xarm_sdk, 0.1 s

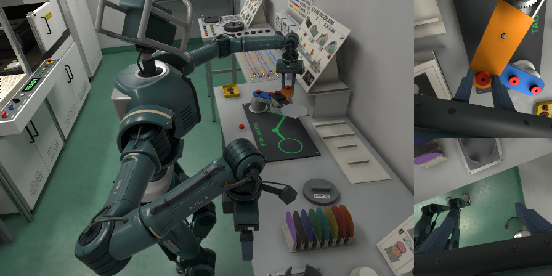R 284 -445 263, 1 0 -100, -1 -100 0, 110. L 539 410 156, 0 0 -100, -96 28 -1, 31. Base. Camera 260 -862 837, -7 80 -60, 100 3 -9
right.set_servo_cartesian([284.2, -444.8, 263.2, -179.9, -0.3, -0.4])
right.set_gripper_position(850)
left.set_servo_cartesian([538.9, 410.4, 156.3, -179.7, -0.2, -106.5])
left.set_gripper_position(241)
base.move(0.0, 0.0, 0.0)

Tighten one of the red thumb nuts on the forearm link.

right.set_servo_cartesian([284.1, -444.7, 263.0, -179.9, -0.3, -0.4])
left.set_servo_cartesian([538.9, 410.6, 156.2, -180.0, -0.5, -79.0])
